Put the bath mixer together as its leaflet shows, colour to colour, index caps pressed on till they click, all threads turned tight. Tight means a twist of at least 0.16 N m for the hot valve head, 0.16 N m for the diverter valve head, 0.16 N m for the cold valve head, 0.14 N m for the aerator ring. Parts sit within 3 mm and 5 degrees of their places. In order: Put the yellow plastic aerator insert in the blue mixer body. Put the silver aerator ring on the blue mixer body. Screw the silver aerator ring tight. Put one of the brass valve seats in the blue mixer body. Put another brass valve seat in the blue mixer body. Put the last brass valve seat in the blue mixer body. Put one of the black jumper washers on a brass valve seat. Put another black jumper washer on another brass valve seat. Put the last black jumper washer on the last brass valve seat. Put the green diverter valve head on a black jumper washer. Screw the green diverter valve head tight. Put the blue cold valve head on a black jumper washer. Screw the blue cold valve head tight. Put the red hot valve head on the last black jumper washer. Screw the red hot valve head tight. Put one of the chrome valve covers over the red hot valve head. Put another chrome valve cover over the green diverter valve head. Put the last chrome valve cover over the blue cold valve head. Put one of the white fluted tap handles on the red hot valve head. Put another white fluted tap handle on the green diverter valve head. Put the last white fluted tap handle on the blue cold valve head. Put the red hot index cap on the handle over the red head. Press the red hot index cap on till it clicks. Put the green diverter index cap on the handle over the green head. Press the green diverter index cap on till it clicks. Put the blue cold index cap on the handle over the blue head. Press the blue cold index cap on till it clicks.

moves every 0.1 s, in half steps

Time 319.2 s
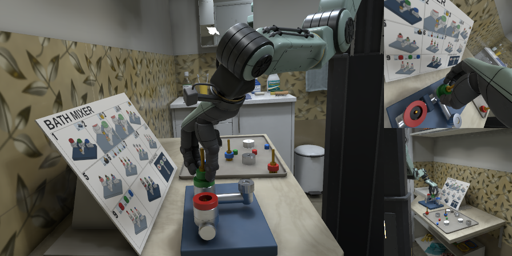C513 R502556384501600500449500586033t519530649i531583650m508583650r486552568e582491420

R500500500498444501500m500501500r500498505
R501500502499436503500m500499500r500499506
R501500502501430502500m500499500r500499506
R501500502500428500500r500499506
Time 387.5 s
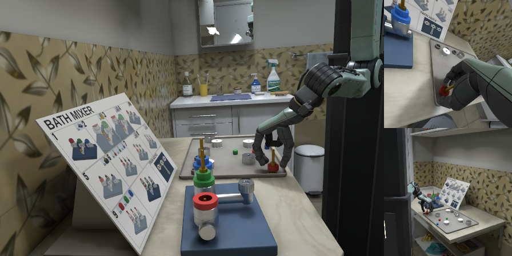C513 R555576438500600500424500564039t519527649i531585650m508585650r487548579e644520480

R502518499
hold
R500502500
hold
Rt500503500i500495500m500496500
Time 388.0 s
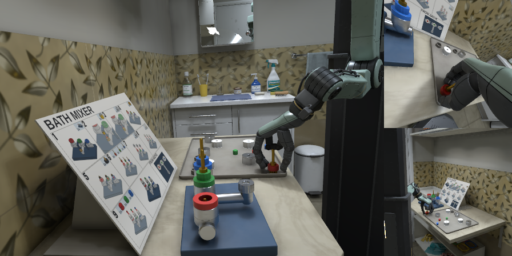C513 R555577438500600500424500564038t519527649i531585650m508585650r487548579e644520480

Rt500505500i500493500m500495500
R500500500i500493500m500494500
Rt500504500i500494499m500494499
Rt500504500
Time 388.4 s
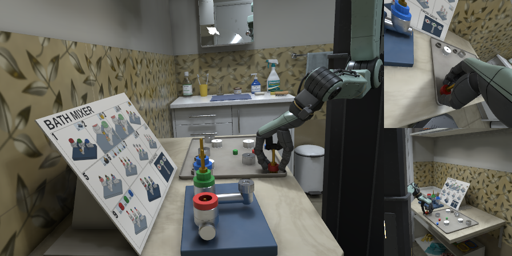C513 R555577438500600500424500564027t519532649i531577650m508578650r487548579e644520480

Rt501501499m500499499
Rt501506498i499496499m500498499r500500498
Rt501511497i499494498m500496498r500500496
Rt501513497i499493498
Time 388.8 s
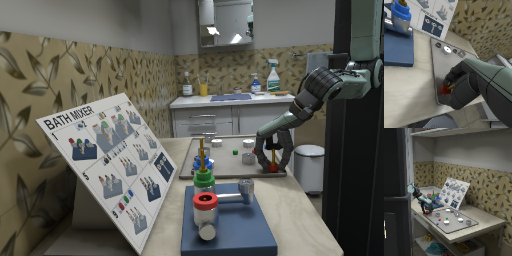C513 R555577438500600500424500564024t519533648i531576650m508577649r487548576e644520480

Rm500496499r500500497
Rt502511498r500500497
Rr500500497
Rr500501497
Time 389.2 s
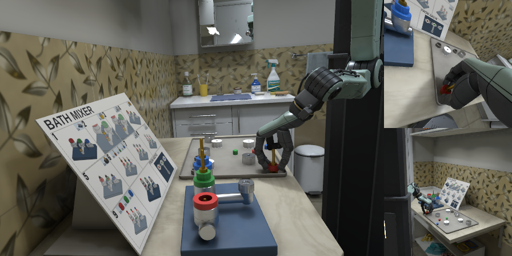C513 R555577438500600500424500564024t519534648i531576650m508577649r487548573e644520480

R501492497501496502500m500495498r500501497
R501480493501488502500
R496470480500480500500r500501497
R484464463500470500500
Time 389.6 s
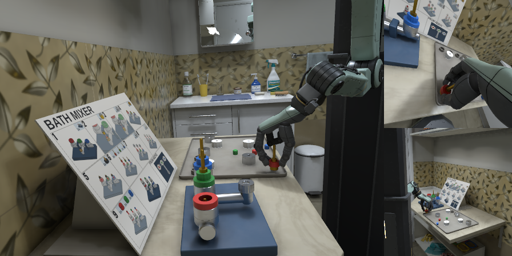C513 R555574435500600500418500558024t519533648i531576650m508577649r487550570e645520481

R470458445500464500500
R461456434499464498500m500496499r500502499
R454458428500464500500
R452460427500464500500
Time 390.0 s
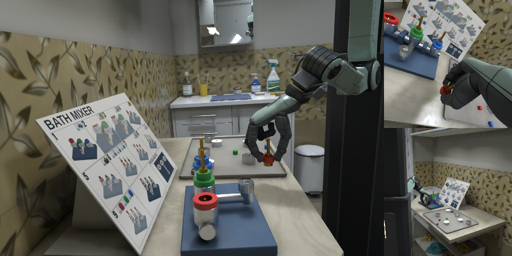C513 R546563419500600501404500529024t519534648i531576650m508577649r486552568e638521475

R452462429500464500500
R450464428498464501500
R448466429498464501500
R447466427498462501500
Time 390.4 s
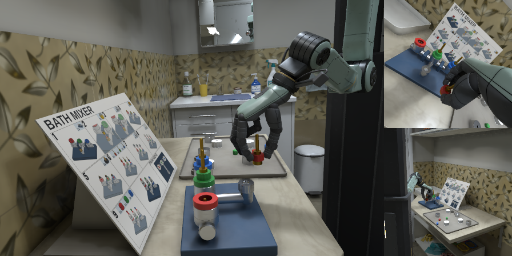C513 R536556405500600501400500505024t519534648i531576650m508577649r486552568e627520465

R447468427498462501500
R445472428498464501500
R445474428498464501500
R444476428498464501500
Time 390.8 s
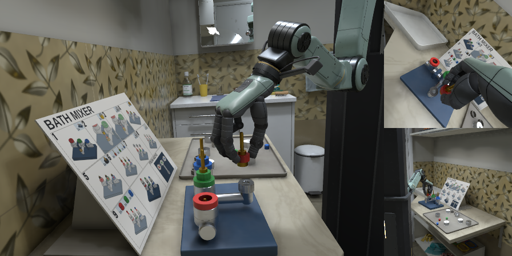C513 R522549387500600501404500473024t519534648i531576650m508577649r486552568e614517454

R441480427498464501500
R441484427498464501500
R444490430498464501500
R447496436497464499500
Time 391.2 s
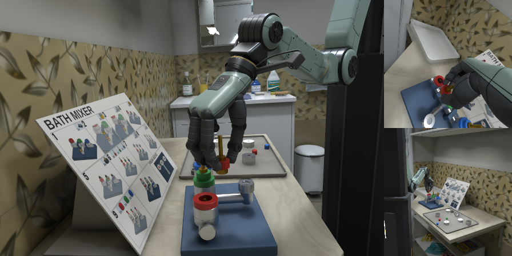C513 R509546371500600501415500447024t519534648i531576650m508577649r486552568e600511443

R453508446498464501500
R463518459498464501500
R476524475498470501500
R487524490498476501500
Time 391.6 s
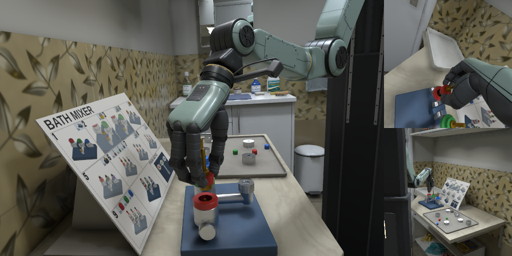C513 R502550363500600501431501427024t519534648i531576650m508577649r486552568e589504438

R497518497498484501500t503511497
R500508500
hold
hold
